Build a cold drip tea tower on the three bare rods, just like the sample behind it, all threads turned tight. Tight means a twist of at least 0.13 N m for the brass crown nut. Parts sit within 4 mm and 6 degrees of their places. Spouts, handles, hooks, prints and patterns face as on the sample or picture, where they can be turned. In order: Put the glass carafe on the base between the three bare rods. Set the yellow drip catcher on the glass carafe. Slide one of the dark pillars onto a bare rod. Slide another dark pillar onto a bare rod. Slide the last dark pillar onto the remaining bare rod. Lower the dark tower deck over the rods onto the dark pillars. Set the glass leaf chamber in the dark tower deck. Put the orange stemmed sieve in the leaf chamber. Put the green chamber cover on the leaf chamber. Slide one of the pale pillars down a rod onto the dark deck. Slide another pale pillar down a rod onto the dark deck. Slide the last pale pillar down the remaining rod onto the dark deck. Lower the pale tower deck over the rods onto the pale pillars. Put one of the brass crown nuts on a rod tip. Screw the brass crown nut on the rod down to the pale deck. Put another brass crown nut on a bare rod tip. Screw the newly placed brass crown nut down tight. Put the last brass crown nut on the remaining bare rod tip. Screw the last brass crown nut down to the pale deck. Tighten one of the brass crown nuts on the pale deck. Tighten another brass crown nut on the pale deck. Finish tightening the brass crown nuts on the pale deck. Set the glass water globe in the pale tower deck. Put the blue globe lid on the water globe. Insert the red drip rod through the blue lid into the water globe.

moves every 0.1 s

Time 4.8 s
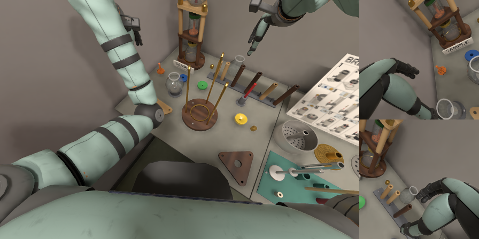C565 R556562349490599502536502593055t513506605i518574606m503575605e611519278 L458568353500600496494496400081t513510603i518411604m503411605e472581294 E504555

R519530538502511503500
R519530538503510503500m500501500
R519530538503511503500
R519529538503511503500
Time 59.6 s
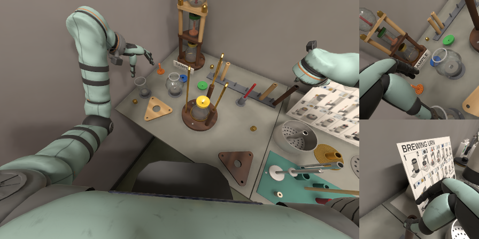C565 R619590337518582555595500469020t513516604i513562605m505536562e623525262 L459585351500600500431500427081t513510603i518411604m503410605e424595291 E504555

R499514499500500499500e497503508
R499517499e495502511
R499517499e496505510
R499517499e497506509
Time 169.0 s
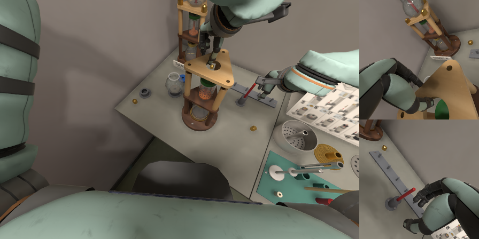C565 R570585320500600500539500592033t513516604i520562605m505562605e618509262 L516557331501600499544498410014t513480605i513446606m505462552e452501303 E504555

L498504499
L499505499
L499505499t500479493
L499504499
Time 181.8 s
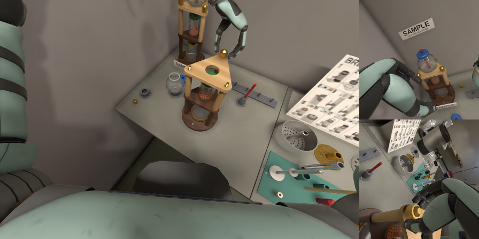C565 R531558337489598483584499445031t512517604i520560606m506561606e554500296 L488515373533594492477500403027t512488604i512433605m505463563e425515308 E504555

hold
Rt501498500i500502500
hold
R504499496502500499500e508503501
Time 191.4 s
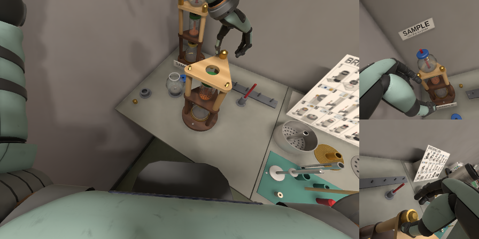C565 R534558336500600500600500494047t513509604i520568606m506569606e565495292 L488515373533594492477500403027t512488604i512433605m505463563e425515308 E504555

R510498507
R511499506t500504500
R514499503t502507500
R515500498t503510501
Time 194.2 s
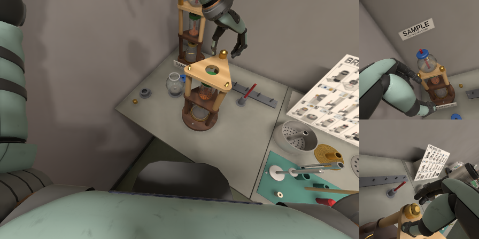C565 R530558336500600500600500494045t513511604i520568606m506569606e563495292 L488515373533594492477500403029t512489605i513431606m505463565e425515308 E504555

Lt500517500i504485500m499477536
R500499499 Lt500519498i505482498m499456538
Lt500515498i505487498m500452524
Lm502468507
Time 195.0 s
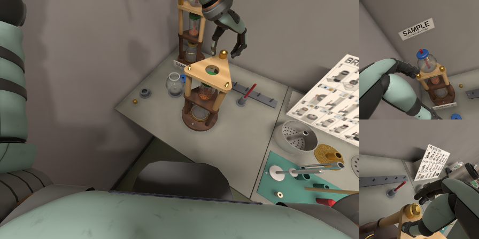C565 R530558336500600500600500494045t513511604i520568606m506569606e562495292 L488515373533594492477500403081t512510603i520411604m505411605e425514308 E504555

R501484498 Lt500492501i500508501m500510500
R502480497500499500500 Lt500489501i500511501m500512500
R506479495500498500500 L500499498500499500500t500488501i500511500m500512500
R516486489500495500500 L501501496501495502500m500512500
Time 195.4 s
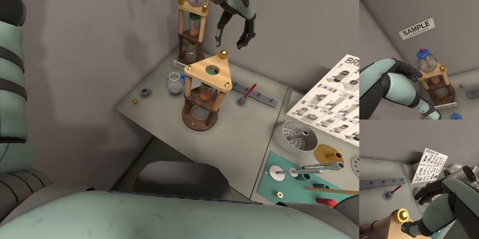C565 R533550335500600500600500497045t513511604i520568606m506569606e563490289 L488516373533594493479500402062t512499606i519424606m505424605e425515308 E504555

R526496483500490500500e533496490 L503504493502491505500t500494499i501507499m500512500
R535506479500487500500 L505509491502488507500t500497498i501511500m500511500
R540515478499486500500 L505516490502485509500t500493499i500512500m500505500
R540522480499485499500 L504522490502484509500t500489500i500505500m500504500
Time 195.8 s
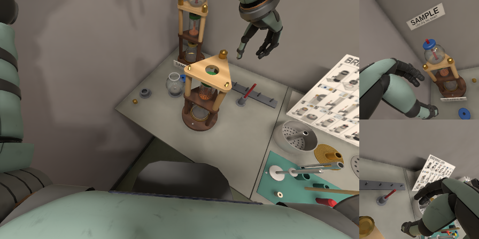C565 R548555326500600500598500517045t513511604i520568606m506569606e581490283 L489522370523597502499502400045t512492604i520435605m505435605e423513307 E504555

R539527482499485499500 L503527490502484509500t500499500m500501500
R537530485499486499500 L501533489501484508500t501490499i499505499m500507498
R536532487499486499500 L499537488500484508500t500499500i500502500m500501500
R536532487500485499500 L498541487499483507500t500496500i500502500
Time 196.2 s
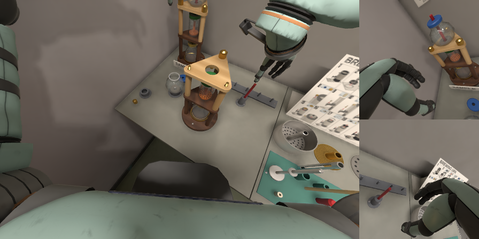C565 R565569320501600499592499539045t513511604i520568606m506569606e599496276 L489538366509599507524505403035t513485604i520438605m505439605e424513307 E504555

R535531485500485500500 L497544486498483506500t501486498i500507499m500505499
R532530483500486501500 L495546484498483506500t500499500i501500500m500499500
R528528484501488501500 L493547482498483505500t500501500i500499500
R520521488501492501500 L489546480498483503500e505509504
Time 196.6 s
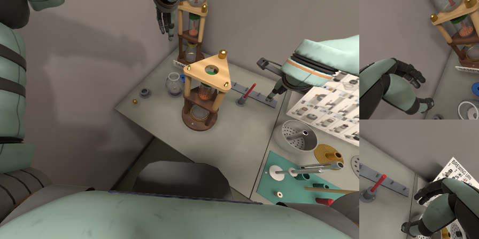C565 R577581315500600500583500556045t513511604i520568606m506569606e614505265 L487557360500600506545505411030t513481604i520439605m505439605e426515309 E504555

R512514493500495500500 L485545480499483501500e503510504
R505506497 L481544480499483500500e500509503
R500500498500499500500 L477543479498483500500e497508502
L474541480498484500500
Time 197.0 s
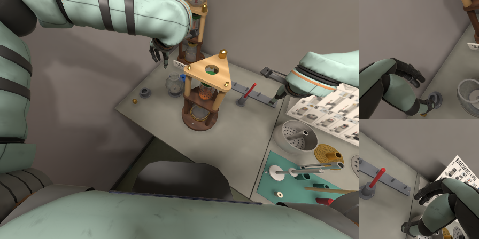C565 R581585313500600500580500560045t513511604i520568606m506569606e617508261 L479578351498600504566504425034t513484604i520437605m505438605e426518310 E504555

L472538481498485500500e501492498
R499498499 L467536483497485501500e511474493
L463533486496485501500e514472492
L460530490496485501500e509484495
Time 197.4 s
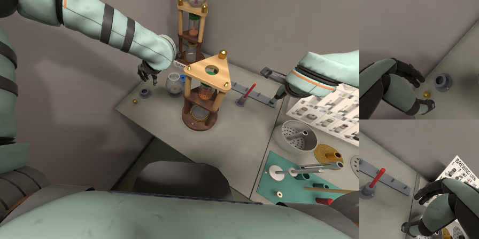C565 R581585313500600500580500560045t513511604i520568606m506569606e617508262 L465595344497600500582502443034t513484604i520437605m505438605e428510307 E504555

L457529494495486502500e498501500
L455529497493487502500e488515504
L456530499493488502500
L460528500494489502500
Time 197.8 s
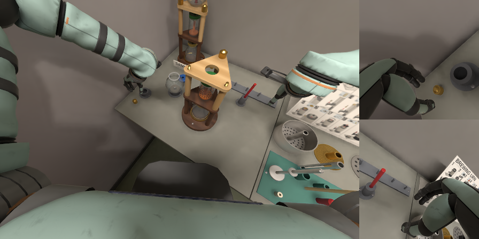C565 R581585313500600500580501560045t513511604i520568606m506569606e618508261 L444610342495599488593500462034t513484604i520437605m505438605e424514308 E504555

L467526500495491502500
L480522500497495501500
L491517500499498501500
L497509499
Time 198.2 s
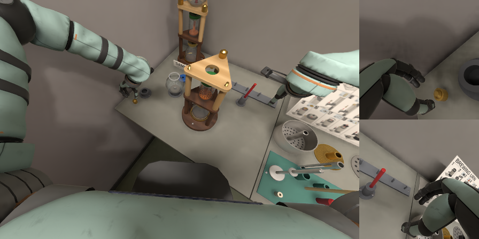C565 R581585313500600500580500560045t513511604i520568606m506569606e618508261 L436620342494598483595500469034t513484604i520437605m505438605e421522309 E504555

L499501499500500500500
hold
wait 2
L500499499
hold
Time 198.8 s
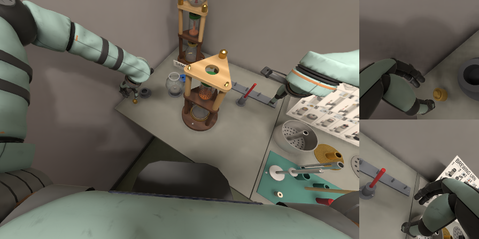C565 R581585313500600500580500560045t513511604i520568606m506569606e618508261 L436620342495598483595500469034t513484604i520437605m505438605e421522310 E504555

L500499500
L500499500
hold
hold
L500505499
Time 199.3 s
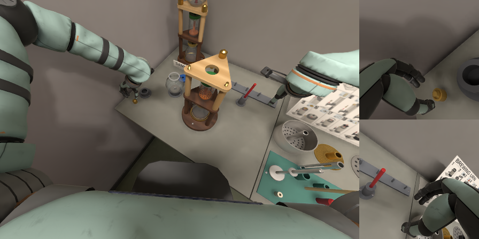C565 R581585313500600500580501560045t513511604i520568606m506569606e618508261 L436620342495598483595500469034t513484604i520437605m505438605e421523310 E504555

L501512498
L501516499
L500516499
L499512499
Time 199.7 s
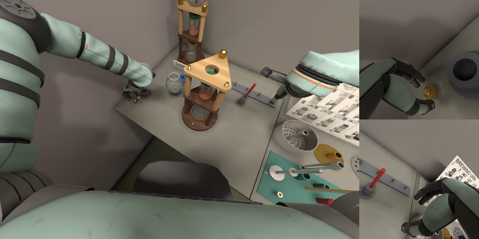C565 R581585313500600500580501560045t513511604i520568606m506569606e617508261 L436627342494598483595500469034t513484604i520437605m505438605e423528311 E504555

L499509498
hold
L500500499
hold
hold
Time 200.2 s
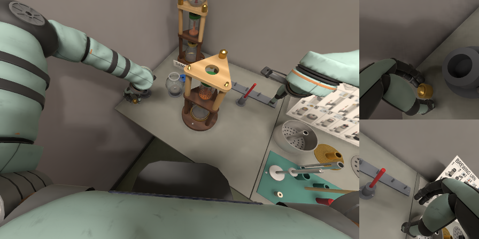C565 R581585313500600500580500560045t513511604i520568606m506569606e618508261 L436630342495598483595500469034t513484604i520437605m505438605e423530312 E504555

Lt500497500i500502500m500502500
Lt500495500i500504500m500504500
L499499500
Lt500496500i500504500m500504500
Lt500496500i500504500m500504500
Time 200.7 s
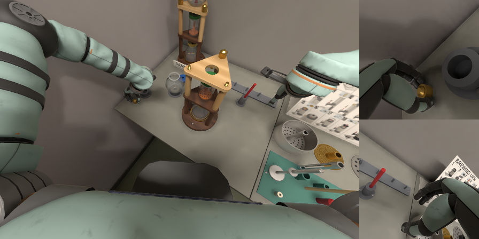C565 R581585313500600500580501560045t513511604i520568606m506569606e618508261 L436630342495598483595500469026t513479604i520441605m505441605e423530312 E504555

Li500504500m500504500
Lt500496500i500504500m500504500
Lt500496500i500505500m500504500
Lt500501500i500505500m500499500
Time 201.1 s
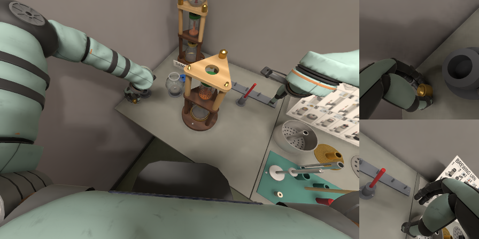C565 R581585313500600500580500560045t513511604i520568606m506569606e617508261 L436630342494598483595500469020t513477605i520444605m505445605e423530312 E504555

Lt500497499i500501499m500501499
Lt501491498i499503499m500503499
Lt501485496i499504498m500506498
L499497499t501490498i499503499m500504499
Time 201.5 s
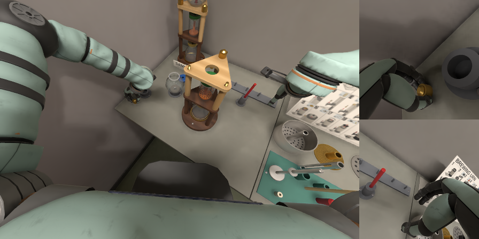C565 R581585313500600500580501560045t513511604i520568606m506569606e617508261 L436630342495598483595500469019t513477604i520445605m505445605e423530312 E504555

L500491499i500504499m500504499
L501484500500502500500i500505499
L507476504500505500500
L515471507500508500500t501490497i499506499m500505498
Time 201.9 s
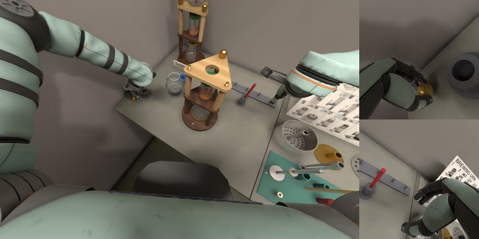C565 R581585313500600500580500560045t513511604i520568606m506569606e618508261 L437625342494598483594500467018t513476604i520445605m505445605e423525311 E504555

L522465510500512500500t501489497m500506498
L527461511500516500500t501487496i499507498m500507497
L530459509500517500500
L530458505500516500500i499507498
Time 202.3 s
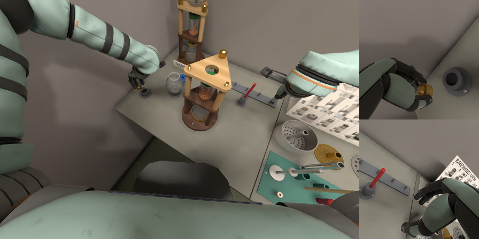C565 R581585313500600500580501560045t513511604i520568606m506569606e617508261 L449608348490598485584500446017t513475604i520445605m505446605e426516309 E504555

L529458499500515500500m500506498
L528458494500515500500
L527458489500514500500
L526458484500512499500
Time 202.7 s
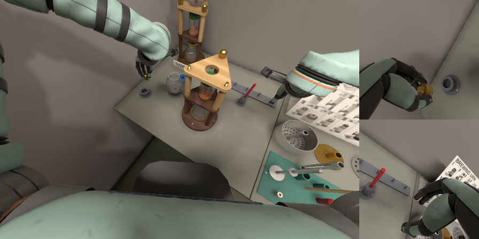C565 R581585313500600500580501560045t513511604i520568606m506569606e617508261 L462589346487598488569500428017t513475604i520445605m505446605e429504304 E504555

L526459481500511500500
L526461479500511500500
L527463477499511500500e506481488
L528464476499511500500
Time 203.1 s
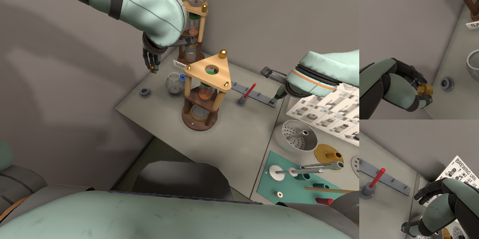C565 R581585313500600500580501560045t513511604i520568606m506569606e617508261 L473574339486599491557501418017t513475604i520445605m505446605e432493298 E504555

L531465477500512500500
L533468478500512500500
L536470481499513500500
L538473483499514499500
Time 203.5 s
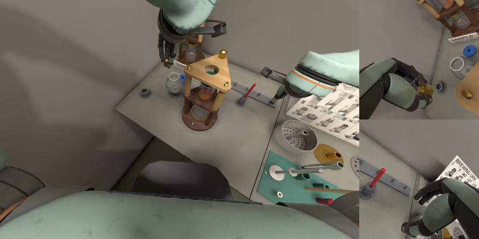C565 R581585313500600500580501560045t513511604i520568606m506569606e617508262 L490558328483598494538500408017t513475604i520445605m505446605e439485292 E504555

L535480485500513499500
L529487488500511500500
L519496493500508500500
L509505496500505499500e505508507
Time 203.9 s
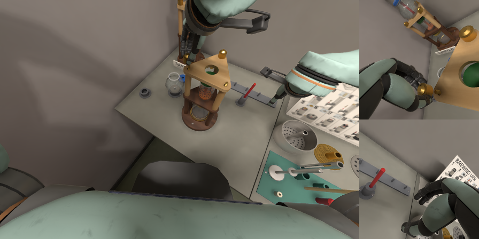C565 R581585313499600500580501560045t513511604i520568606m506569606e617508262 L503553324482598496522500402017t513475604i520445605m505446605e445484291 E504555

L503504498e501507507
hold
hold
L499499498
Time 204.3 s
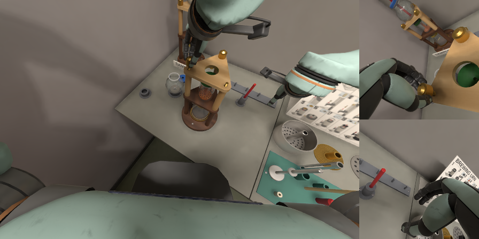C565 R581586313500600500580501560045t513511604i520568606m506569606e617508262 L504554323483599496520500402017t513475604i520445605m505446605e446486292 E504555

hold
hold
L498498500
L497498500
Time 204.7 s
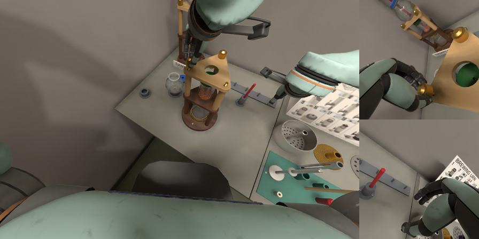C565 R581586313499600500580501560045t513511604i520568606m506569606e617508262 L504554323483599496520500402017t513475604i520445605m505446605e446486292 E504555

hold
hold
hold
L499500498502500499500
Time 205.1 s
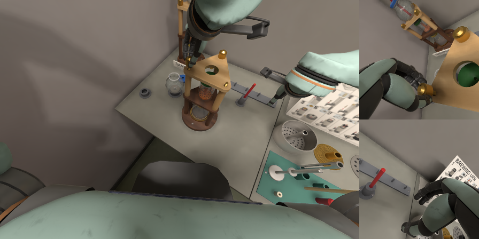C565 R581586313499600500580501560045t513511604i520568606m506569606e617508262 L504554323483599497520500402017t513475604i520445605m505446605e445486292 E504555

L499502497504500499500
L499504498503500499500
L499505499
L498505499
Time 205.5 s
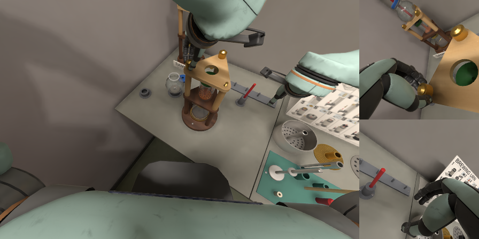C565 R581586313499600500580501560045t513511604i520568606m506569606e617508262 L504557323484599500520503402017t513475604i520445605m505446605e446486292 E504555

L499504499501503500500
L499501499500519500500
L498499499500536500500
L498499499500544499500t503488496
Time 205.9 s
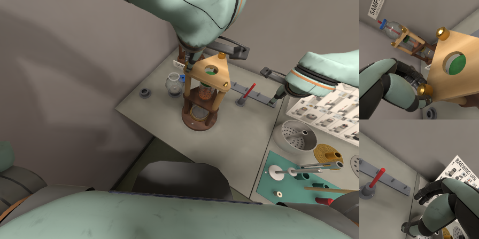C565 R580586313499600500580501560045t513511604i520568606m506569606e617508262 L504558323485599506483504402017t513475604i520445605m505446605e437490297 E504555

L498499499500545499500
L498500499500545500500
L499499499500542500500
L499499499500526499500
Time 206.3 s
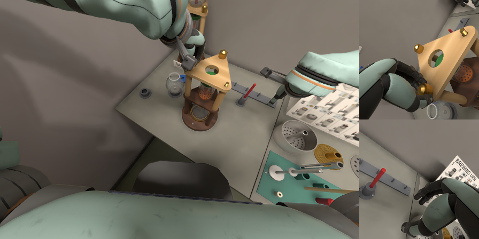C565 R581586313499600500580501560045t513511604i520568606m506569606e618508262 L504558323491599514431504428017t515476604i520445605m505447605e417506302 E504555

L499499499500509499500t499488497
hold
hold
L500499499
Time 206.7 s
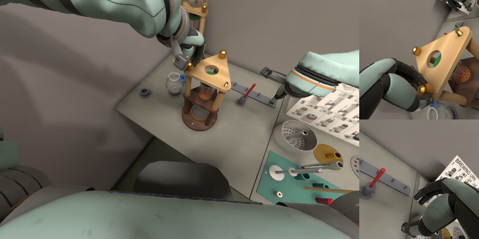C565 R581586313499600500580501560045t513511604i520568606m506569606e617508262 L504558324493599514425504433017t514476604i520445605m505447605e415508303 E504555

hold
Lt500493498i499503499m500503499
Lt501500500i500499500m500501500
Lt500501500m500499500
Lt500501500i500498500m500498500
Lt500502500i500498500m500497500
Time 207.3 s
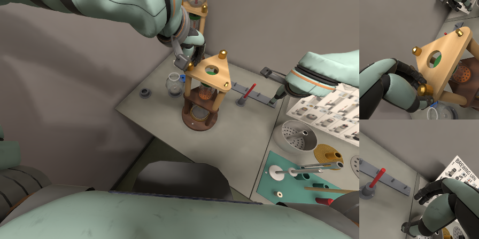C565 R581586313500600500580501560045t513511604i520568606m506569606e617508262 L504558324493599514426504433021t514478604i520444605m505446605e415508303 E504555

Lt500502500i500497500m500497500
Lt499509500i500492500m500491500
Lt499511500i500490500m500488500
Lt499509500m500490500
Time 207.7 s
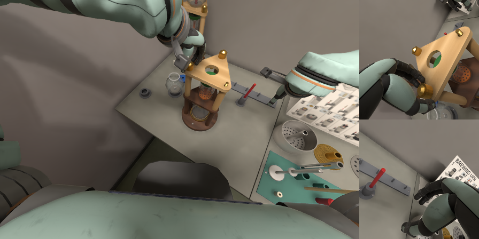C565 R581586313500600500580501560045t513511604i520568606m506569606e617508262 L504558324493599514426504433038t513486604i520435605m505435605e415508303 E504555

hold
hold
hold
L502498501498500499500
L507497506495500498500
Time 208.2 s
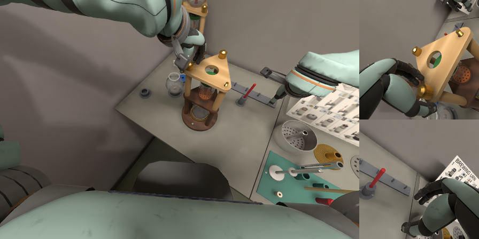C565 R581586313500600500580500560045t513511604i520568606m506569606e617508262 L504558324494599513426504433044t513489604i520433605m505432605e415508303 E504555

L507498511493499496500
L501499514492496495500
L498499514494494496500
L501499513496494498500t499495500
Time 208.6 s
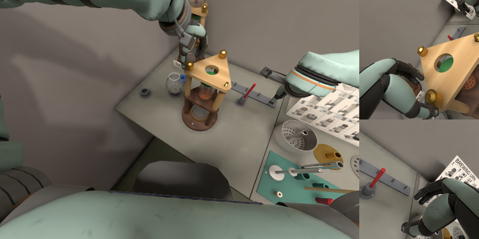C565 R581585313500600500580500560045t513511604i520568606m506569606e618508262 L506558329499600502429501429050t512495604i520433605m505432605e416511305 E504555

L507499510498494499500t500493500
L512498505500494499500t501493500
L512498498501493500500t504493500
L510498492501493500500
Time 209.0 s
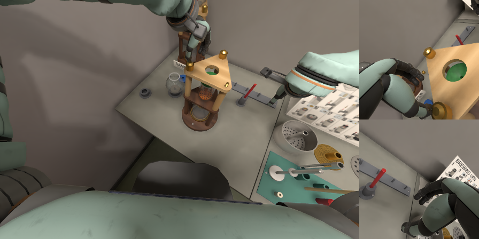C565 R581586313500600500580501560045t513511604i520568606m506569606e618508261 L509558332500600500435500424044t508489604i520433605m505432605e421510305 E504555

L506498487500494499500t507499501
L499499485500494500500t505503501
L492499487501493500500t503505501
L487499491500493500500t501507500
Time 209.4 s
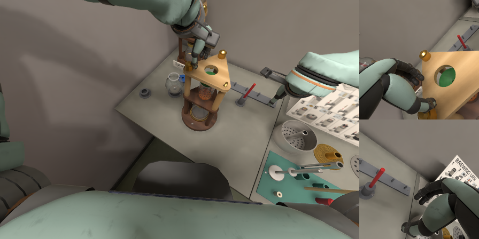C565 R581586313499600500580501560045t513511604i520568606m506569606e617508262 L511558328500600500443500418038t516483604i520433605m505432605e422506304 E504555

L485499496500494500500t499507500
L484499502500494500500t496506500
L486499507500494500500t494504500
L491499511500494500500t494501500
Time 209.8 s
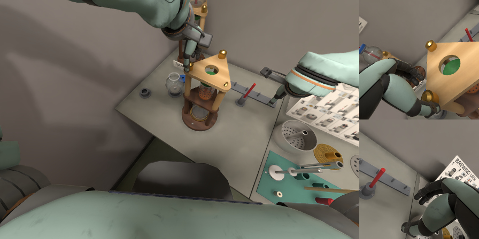C565 R581586313500600500580500560045t513511604i520568606m506569606e617508262 L505558328500600500452500412048t516493605i520433605m505432605e419505303 E504555

L497498513500494500500t495498500
L503499513500494500500t496496500
L508499509501494500500t499494500
L511498503501494500500t501493500
